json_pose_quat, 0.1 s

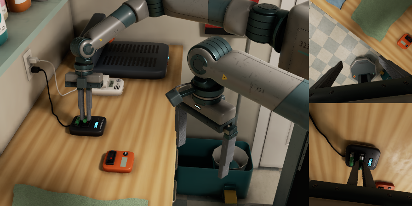R 572 -607 58, 19 20 -96, -71 70 0, 13. L 576 -25 279, 0 0 -100, 0 -100 0, 128. Camera 1067 396 867, -52 -64 -57, -77 64 0
{"right": {"position": [0.572, -0.607, 0.058], "rotation": [0.129, -0.382, 0.914, 0.054], "gripper": 0.013}, "left": {"position": [0.576, -0.025, 0.279], "rotation": [0.001, -1.000, -0.001, 0.001], "gripper": 0.128}}

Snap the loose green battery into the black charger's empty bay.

{"right": {"position": [0.570, -0.609, 0.057], "rotation": [0.117, -0.382, 0.915, 0.049], "gripper": 0.000}}
